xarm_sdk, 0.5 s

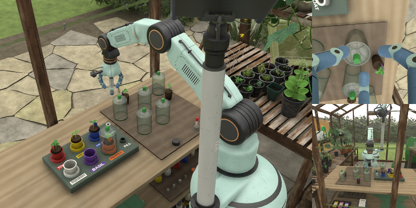R 660 25 191, 8 -1 -100, 83 -55 7, 50, tips 0 -33 146, 29 16 147, -28 16 147. Base. Camera -423 753 1076, 58 -55 -60, -68 -73 1
arm.set_servo_cartesian([659.8, 24.8, 191.0, 175.8, -2.1, 56.8])
arm.set_gripper_position(298)
arm.move_thumb(0.0, -33.0, 146.3)
arm.move_index(28.8, 16.4, 146.7)
arm.move_middle(-28.2, 16.4, 146.8)
base.move(0.0, 0.0, 0.0)

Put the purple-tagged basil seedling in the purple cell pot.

arm.set_servo_cartesian([708.3, -73.0, 163.1, 174.2, 0.0, 72.9])
arm.set_gripper_position(299)
arm.move_thumb(0.0, -33.1, 146.3)
arm.move_index(28.9, 16.4, 146.7)
arm.move_middle(-28.2, 16.5, 146.7)
